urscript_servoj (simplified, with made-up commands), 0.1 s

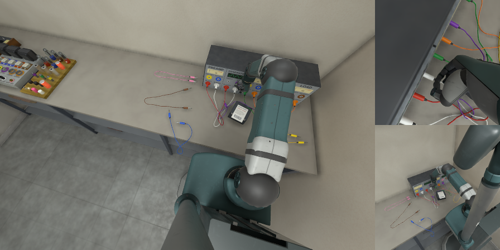R joints 0 66 71 34 105, 713 29 956, 27 58 -77, -11 -77 -63, 0, tips 18 40 106, 19 51 108, 6 43 72. Torso joints 827. Base. Camera -2 189 1756, 40 11 -91, 26 -96 0
servoj([0.0002, 1.1437, 1.2442, 0.5991, 1.8269])
rq_move(255)
set_thumb([0.018, 0.040, 0.106])
set_index([0.019, 0.051, 0.108])
set_middle([0.006, 0.043, 0.072])
set_torso([0.827])
set_base([0.000, 0.000, 0.0000])

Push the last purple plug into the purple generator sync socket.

servoj([-0.0001, 1.1599, 1.2089, 0.6169, 1.8276])
set_thumb([0.018, 0.042, 0.105])
set_index([0.019, 0.049, 0.106])
set_middle([0.006, 0.043, 0.069])
set_base([0.000, 0.000, 0.0002])
